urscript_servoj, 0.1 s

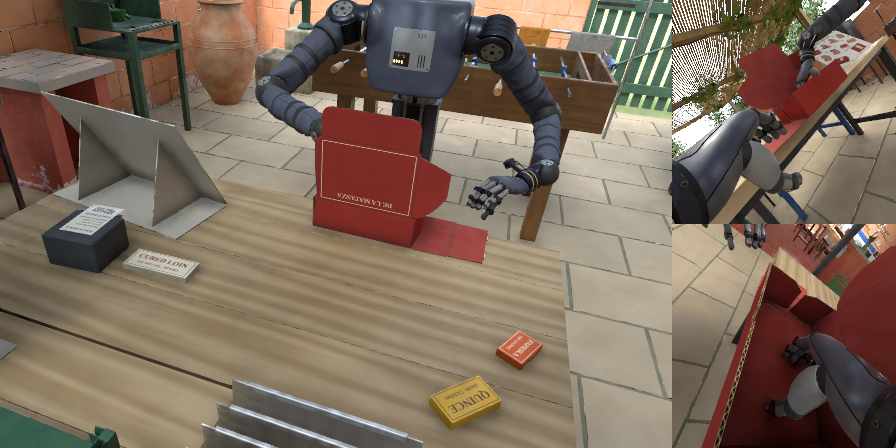R joints 54 26 -70 86 73 -55 -25, 533 -9 797, 1 1 -100, 28 96 1, 68, tips 15 4 124, 21 87 125, 4 87 125, -13 89 122, -27 90 109. L joints -34 36 14 109 123 -42 -93, 382 283 795, 49 -45 -75, -54 51 -67, 64, tips 15 -8 124, 21 -86 125, 4 -88 125, -12 -87 122, -27 -88 109. Torso joints 671. Base. Camera 1594 269 1422, -81 -26 -52, -33 94 5
servoj([0.9505, 0.4597, -1.2186, 1.4991, 1.2740, -0.9638, -0.4325]) # right
rq_move(75) # right
set_thumb([0.015, 0.004, 0.124]) # right
set_index([0.021, 0.087, 0.125]) # right
set_middle([0.004, 0.087, 0.125]) # right
set_ring([-0.013, 0.089, 0.122]) # right
set_little([-0.027, 0.090, 0.109]) # right
servoj([-0.5956, 0.6250, 0.2518, 1.9050, 2.1429, -0.7277, -1.6299]) # left
rq_move(86) # left
set_thumb([0.015, -0.008, 0.124]) # left
set_index([0.021, -0.086, 0.125]) # left
set_middle([0.004, -0.088, 0.125]) # left
set_ring([-0.012, -0.087, 0.122]) # left
set_little([-0.027, -0.088, 0.109]) # left
set_torso([0.671])
set_base([0.000, 0.000, 0.0000])

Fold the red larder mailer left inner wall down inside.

servoj([0.9410, 0.4582, -1.2232, 1.4860, 1.2742, -0.9570, -0.4434]) # right
rq_move(81) # right
set_thumb([0.016, 0.007, 0.124]) # right
set_middle([0.004, 0.088, 0.125]) # right
set_ring([-0.013, 0.088, 0.122]) # right
servoj([-0.5646, 0.4494, 0.2835, 1.8366, 2.1987, -0.7770, -1.7913]) # left
rq_move(88) # left
set_middle([0.004, -0.087, 0.125]) # left
set_ring([-0.012, -0.086, 0.122]) # left
set_little([-0.028, -0.090, 0.109]) # left
set_base([0.000, 0.000, -0.0001])
